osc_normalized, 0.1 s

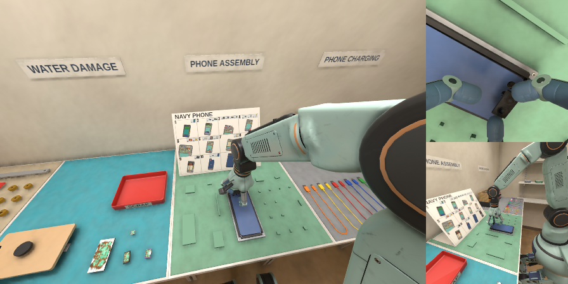R 354 46 39, -1 -1 -100, 100 -1 -1, 35, tips 0 -25 131, 23 11 132, -23 11 132. Base. Camera 63 197 576, 76 -12 -64, -16 -99 0

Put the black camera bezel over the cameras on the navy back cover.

[0.005, 0.001, -0.010, 0.000, 0.000, 0.000, 0.73, 0.000, 0.000, 0.000, 0.000, 0.000, 0.000, 0.000, 0.000, 0.000, 0.000, 0.000, 0.000]
